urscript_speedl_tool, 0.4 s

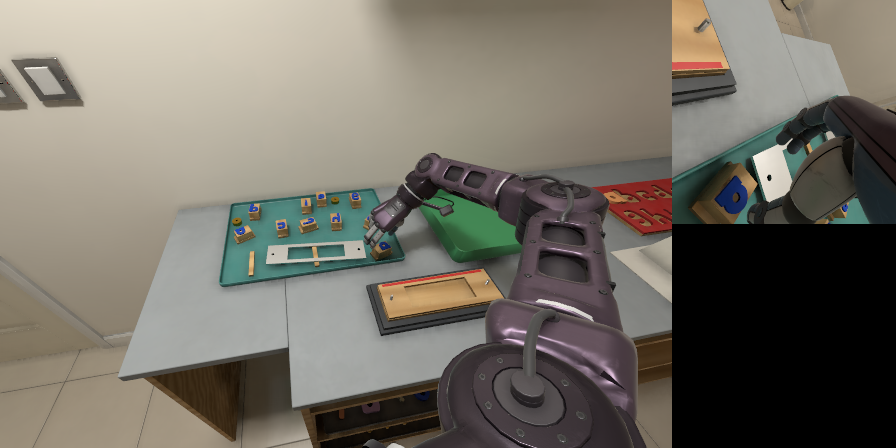R 113 500 483, -14 97 20, -82 0 -57, 54, tips 13 6 105, 20 72 105, 5 73 105, -9 34 55, -18 33 50. Base. Head -37 43. Camera 579, 0 68 73, 100 0 0

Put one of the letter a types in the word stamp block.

speedl(in_tool([-0.003, -0.029, 0.022, 0.06, 0.00, 0.23]), a=5)
rq_move(85)
set_thumb([0.000, 0.000, 0.000])
set_index([0.000, 0.000, 0.000])
set_middle([0.000, 0.000, 0.000])
set_ring([0.000, 0.000, 0.000])
set_little([0.000, 0.000, 0.000])
set_base([0.000, 0.000, 0.000])
set_head([0.00, 0.00])
